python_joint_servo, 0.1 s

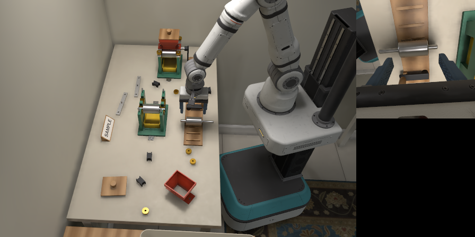R joints 6 17 134 -2 29 -76, 418 -51 100, 0 0 -100, 95 -32 0, 84. Torso joints 482. Base. Camera 711 798 1142, -16 -61 -77, -96 26 -1
arm.servo_j([0.101, 0.293, 2.343, -0.028, 0.508, -1.322])
arm.gripper.move(0.084)
torso.move(0.482)
base.move(0.000, 0.000, 0.000)

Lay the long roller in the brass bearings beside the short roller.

arm.servo_j([0.100, 0.317, 2.360, -0.027, 0.470, -1.320])
